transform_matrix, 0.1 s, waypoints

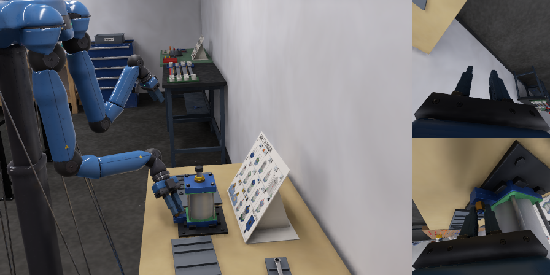R 462 -175 58, 39 -51 -76, 79 62 -1, 18. L 382 467 335, 39 34 -86, -64 77 1, 37. Base. Camera 505 -1656 843, 5 95 -32, 100 -6 -3
right matrix: -0.473 0.788 0.393 0.462 0.600 0.616 -0.511 -0.175 -0.645 -0.006 -0.764 0.058; gripper: 0.018
left matrix: -0.657 -0.643 0.393 0.382 -0.548 0.766 0.336 0.467 -0.518 0.005 -0.856 0.335; gripper: 0.037
base: 0.000 0.000 0.000

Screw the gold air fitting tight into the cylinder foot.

right matrix: -0.410 0.845 0.344 0.461 0.649 0.535 -0.541 -0.174 -0.641 0.001 -0.767 0.058; gripper: 0.025
left matrix: -0.661 -0.637 0.396 0.382 -0.542 0.771 0.334 0.468 -0.518 0.006 -0.855 0.334
